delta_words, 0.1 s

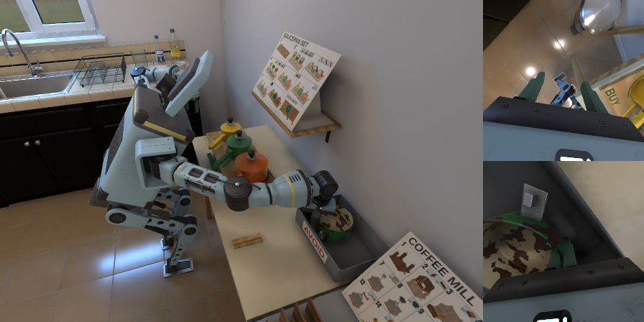R 290 813 641, 0 100 -1, -98 0 21, 3. L -327 717 1470, -1 100 0, 87 1 -50, 70. Base. Camera 1602, -1 62 79, 100 1 0

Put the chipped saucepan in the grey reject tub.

R down 1 tipnear 1 tipright 1 close 3 L right 0 B500500500
